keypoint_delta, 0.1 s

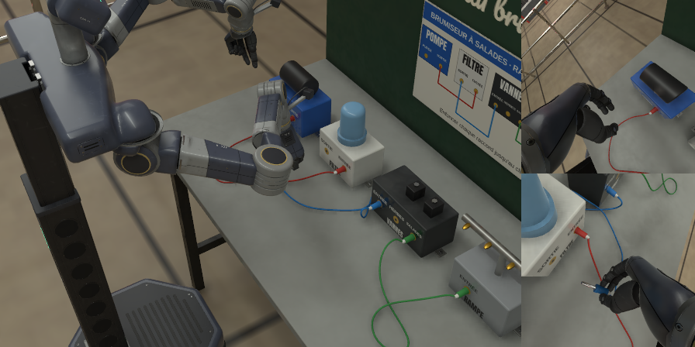R 17 1305 1435, -11 90 42, 45 42 -78, 9, tips 15 33 124, 24 58 125, 6 58 125, -11 43 56, -22 42 51. L -81 1109 1637, 20 96 -20, 34 -26 -90, 25, tips 15 -27 124, 23 -66 125, 6 -66 125, -10 -40 66, -21 -39 59. Base. Camera 1393, -4 69 72, 100 5 0

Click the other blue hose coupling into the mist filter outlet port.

R507506505506504490496496504t502512497i498492498m500496498r500500500l500500500 L500500500499501504502499496t500500500i500500500m500500500r500500500l499500500 B500500500
